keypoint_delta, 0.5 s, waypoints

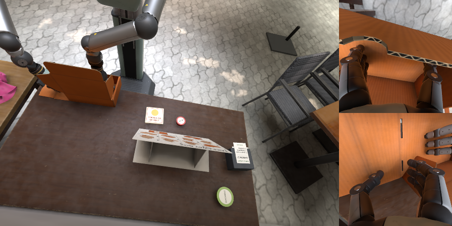R -486 842 553, 40 91 -3, 91 -40 -8, 53, tips 0 -37 145, 23 34 146, 0 34 146, -23 36 147. L -286 864 597, -1 99 -17, 100 3 9, 126, tips 0 76 145, 23 -75 146, 0 -74 147, -23 -74 147. Base. Camera 883, 14 87 47, 99 -16 0

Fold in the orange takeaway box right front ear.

R417503564521493498498498500t500506500i500494500m500494500r500494500 L502509501487501499504498501t500485505i500515505m500501500r500501500 B500500500
